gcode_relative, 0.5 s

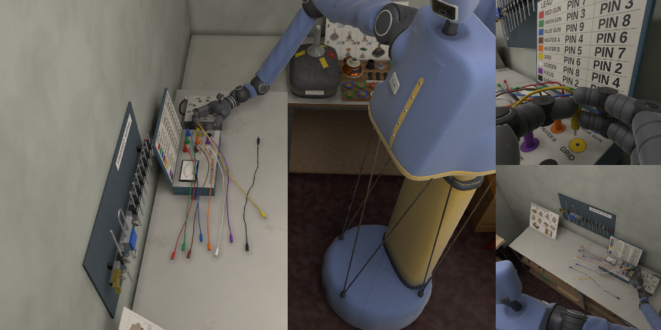R 771 -493 920, 87 49 -5, 49 -87 -7, 0, tips 0 -13 160, 15 4 161, -15 11 161. Base. Camera 898 1048 2503, -14 -62 -77, -97 24 -2

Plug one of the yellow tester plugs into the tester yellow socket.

G91 G1 X-2.6 Y-2.1 Z-4.6 A-1.0 B-1.5 C0.0 S0.0
M100 (thumb) 0.0 1.0 -1.0
M100 (index) 0.0 -1.0 -1.0
M100 (middle) 0.0 -1.7 -1.5
